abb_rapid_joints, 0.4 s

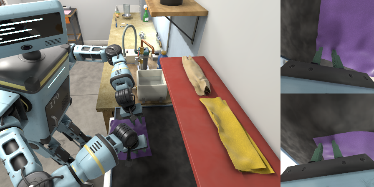R joints 91 45 -79 96 -103 72 -51, 558 -207 22, 27 22 -94, -94 -15 -30, 30. L joints 108 3 -103 80 77 -77 -1, 526 -36 20, 30 4 -95, -94 -14 -30, 30. Torso joints 485. Base. Camera 590 -599 746, -6 74 -67, 100 9 0
T_ROB_R: MoveAbsJ [91.3,45.2,-79.0,95.6,-103.0,71.9,-51.1], vmax, fine, tool0;
T_ROB_R: g_MoveTo 30.0;
T_ROB_L: MoveAbsJ [108.5,3.1,-102.8,80.4,77.5,-77.0,-1.2], vmax, fine, tool0;
T_ROB_L: g_MoveTo 30.3;
Set_torso [485.0];
Set_base [0.0,0.0,0.0];

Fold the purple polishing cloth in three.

T_ROB_R: MoveAbsJ [91.5,44.6,-78.7,92.5,-102.1,71.7,-53.9], vmax, fine, tool0;
T_ROB_R: g_MoveTo 30.1;
T_ROB_L: MoveAbsJ [107.8,0.8,-102.2,74.4,77.9,-76.7,-4.9], vmax, fine, tool0;
